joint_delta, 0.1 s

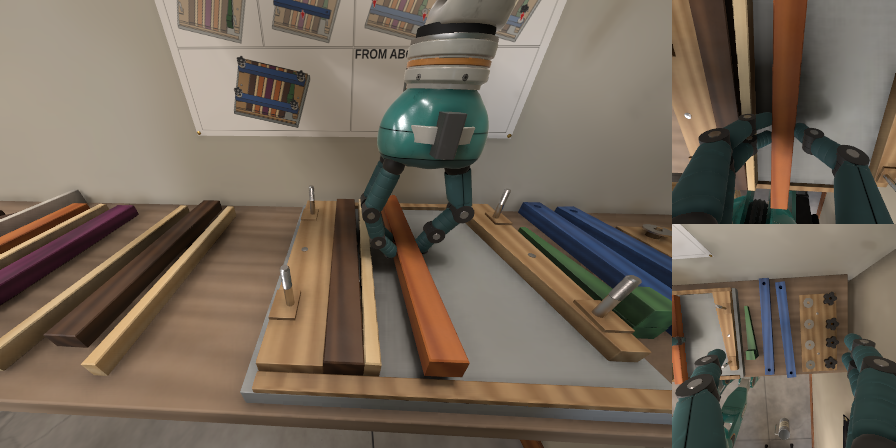R joints 73 94 -42 114 -82 90 -54, 435 -354 254, 25 3 -97, 10 -99 0, 126, tips 0 -75 146, 12 74 147, -12 74 147. L joints 102 27 -89 91 -83 75 -1, 408 -35 56, -4 2 -100, 10 -99 -2, 19, tips 0 18 145, 12 -19 146, -12 -19 147. Torso joints 477. Base. Head 9 33. Camera 196 13 210, 83 13 -55, 15 -99 0

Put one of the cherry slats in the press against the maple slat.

Rt500500500i500500500m500500500 L497500498499498498503485t500481492i500516494m500516494 B500500500 E500500
